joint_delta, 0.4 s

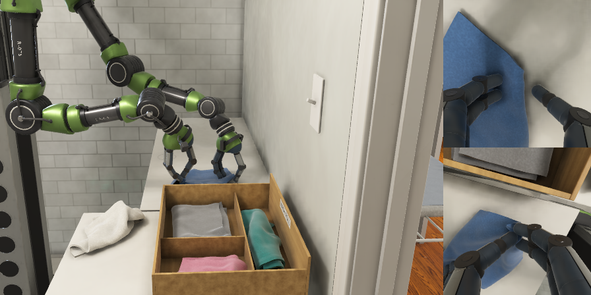R joints 7 -11 113 20 -65 150, 462 -232 87, 3 2 -100, -94 -34 -4, 0, tips 0 -8 144, 12 4 146, -12 4 146. L joints -27 29 52 13 -41 161, 620 -77 19, 1 -1 -100, 77 -64 1, 39, tips 0 28 146, 12 -27 146, -12 -27 146. Torso joints 727. Base. Camera 494 -1484 602, 7 94 -32, 100 -7 1

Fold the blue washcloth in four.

R500500500500500500501t500528482i500476485m500475485 L497521468486489511501t500500500i500500500m500499501 B500500500
